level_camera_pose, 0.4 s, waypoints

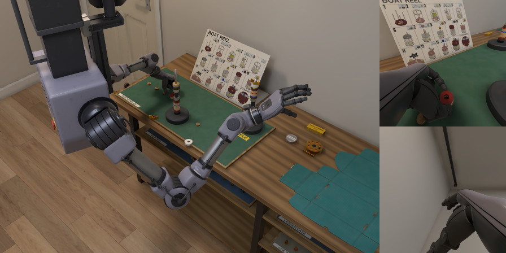R 361 874 1125, 98 18 8, 19 -98 -1, 96, tips 15 -12 123, 26 105 124, 5 106 125, -16 106 122, -40 102 103. L -110 1327 1793, 23 87 -44, -84 -6 -54, 19, tips 15 -23 124, 23 -70 125, 5 -43 73, -11 -40 65, -27 -37 59. Base. Camera 1369, -1 66 75, 100 1 0
R590718531598518508519402499096t500500500i500500500m500500500r500500500l500500500 L473832698523587456416494446019t500500500i500500500m500500500r500500500l500500500 B500500500

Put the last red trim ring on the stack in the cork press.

L473832698523587456416495446015t500497501i500504501m500500501r500500501
